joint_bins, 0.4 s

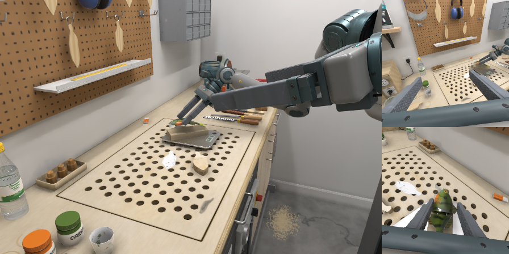R joints -24 36 49 113 -120 69 -17, 435 -664 93, 74 -5 -67, -7 -100 0, 62. L joints 53 32 -28 124 -101 68 5, 582 26 414, 34 -87 -34, -92 -39 7, 128. Torso joints 823. Camera 821 372 526, -35 -85 -39, -93 38 -1

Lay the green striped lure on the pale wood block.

129 123 122 121 125 119 120 104 128 128 128 128 128 128 128 255 128
